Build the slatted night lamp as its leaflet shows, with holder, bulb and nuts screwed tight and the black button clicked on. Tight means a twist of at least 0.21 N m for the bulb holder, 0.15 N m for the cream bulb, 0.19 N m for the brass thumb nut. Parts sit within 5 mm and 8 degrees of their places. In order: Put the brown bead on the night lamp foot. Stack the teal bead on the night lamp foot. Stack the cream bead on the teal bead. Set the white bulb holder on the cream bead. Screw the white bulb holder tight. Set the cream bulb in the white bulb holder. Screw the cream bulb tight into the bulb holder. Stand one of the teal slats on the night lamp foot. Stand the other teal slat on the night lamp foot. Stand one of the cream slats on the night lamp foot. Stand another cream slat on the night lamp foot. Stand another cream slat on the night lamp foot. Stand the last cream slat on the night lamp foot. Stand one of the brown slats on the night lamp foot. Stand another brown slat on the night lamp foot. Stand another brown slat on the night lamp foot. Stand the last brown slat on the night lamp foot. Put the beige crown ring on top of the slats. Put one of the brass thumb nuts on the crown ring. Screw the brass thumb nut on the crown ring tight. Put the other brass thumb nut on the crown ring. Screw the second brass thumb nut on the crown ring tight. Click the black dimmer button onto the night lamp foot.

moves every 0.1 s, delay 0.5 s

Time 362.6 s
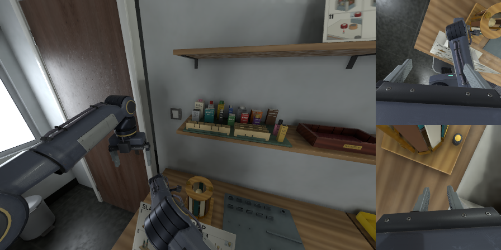C524 R474682368526597503512500401036e486589301 L446584349500600500600500505110e428544275

hold
hold
hold
hold
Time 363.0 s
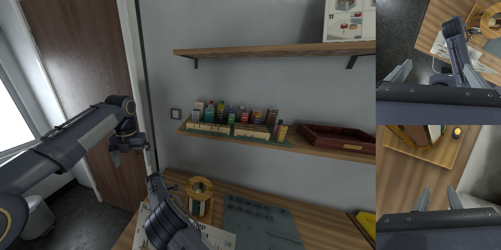C524 R473681368526597503511500401036e486590302 L446584349500600500600500505110e428544275

hold
hold
hold
hold
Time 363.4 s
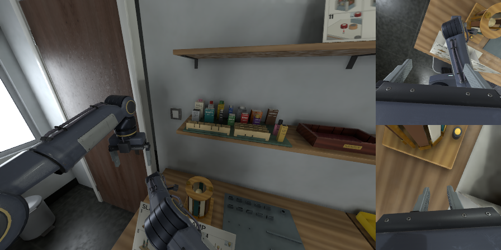C524 R473681368526597503511500401036e486590302 L446584349500600500600500505110e428544275

hold
hold
hold
hold
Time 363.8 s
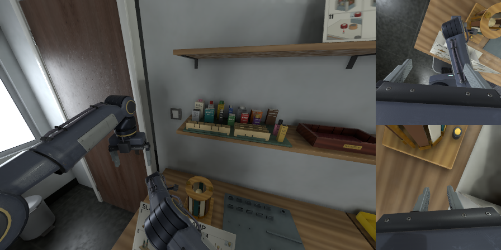C524 R473681368526597503511500401036e486590302 L446584349500600500600500505110e428544275

done
